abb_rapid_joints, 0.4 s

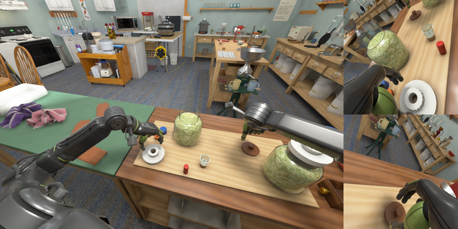R joints 92 25 -97 86 -128 81 -90, 608 -121 118, 4 -2 -100, 92 -40 5, 44, tips 15 17 124, 24 76 125, 6 76 125, -10 40 66, -22 39 60. L joints 10 60 -5 129 66 -76 4, 392 266 93, 1 0 -100, -83 56 0, 68, tips 15 -6 124, 23 -88 126, 6 -88 125, -10 -40 66, -22 -39 59. Torso joints 438. Base. Camera 102 37 558, 71 32 -63, 41 -91 0
T_ROB_R: MoveAbsJ [91.6,24.8,-97.4,85.8,-128.2,81.4,-90.3], vmax, fine, tool0;
T_ROB_R: g_MoveTo 44.0;
T_ROB_R: Set_thumb [14.6,17.0,124.1];
T_ROB_R: Set_index [24.1,75.9,125.0];
T_ROB_R: Set_middle [6.4,76.1,125.1];
T_ROB_R: Set_ring [-9.7,40.0,66.2];
T_ROB_R: Set_little [-21.5,38.8,59.6];
T_ROB_L: MoveAbsJ [10.1,59.5,-4.8,129.3,66.2,-76.3,4.3], vmax, fine, tool0;
T_ROB_L: g_MoveTo 67.6;
T_ROB_L: Set_thumb [15.1,-5.6,124.4];
T_ROB_L: Set_index [23.5,-88.1,125.6];
T_ROB_L: Set_middle [6.3,-88.3,125.3];
T_ROB_L: Set_ring [-10.2,-39.7,65.7];
T_ROB_L: Set_little [-21.7,-39.4,59.3];
Set_torso [437.6];
Set_base [0.0,0.0,0.0];

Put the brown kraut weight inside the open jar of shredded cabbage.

T_ROB_R: MoveAbsJ [89.1,28.5,-99.0,84.0,-130.5,79.9,-87.5], vmax, fine, tool0;
T_ROB_R: Set_thumb [14.8,17.1,123.9];
T_ROB_R: Set_index [24.1,76.0,125.0];
T_ROB_R: Set_middle [6.4,76.1,125.0];
T_ROB_R: Set_ring [-9.7,40.0,66.3];
T_ROB_R: Set_little [-21.4,38.9,59.8];
T_ROB_L: MoveAbsJ [10.1,59.6,-4.7,129.2,66.3,-76.3,4.2], vmax, fine, tool0;
T_ROB_L: g_MoveTo 68.0;
T_ROB_L: Set_thumb [15.2,-5.3,124.4];
T_ROB_L: Set_middle [6.3,-88.4,125.3];
T_ROB_L: Set_ring [-10.3,-39.8,65.7];
T_ROB_L: Set_little [-21.0,-39.5,59.9];
Set_base [-0.1,-0.2,0.0];
